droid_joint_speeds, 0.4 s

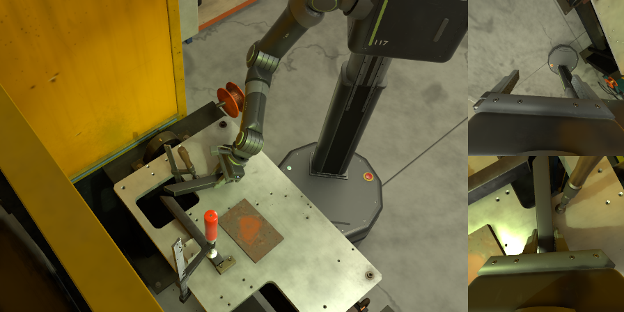R joints -9 23 93 -5 -73 -108, 370 -481 25, 19 -46 -87, -92 -39 0, 30. L joints 11 147 131 -36 67 -154, 311 319 563, 0 0 -100, 0 -100 0, 110. Torso joints 929. Camera 1143 -388 1421, -53 -3 -85, -11 99 4

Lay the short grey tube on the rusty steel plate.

[0.05, -0.27, 0.27, -0.28, -0.37, 0.03, 1.00, -0.01, 0.01, 0.00, 0.00, -0.01, -0.01, 0.00, 0.000]
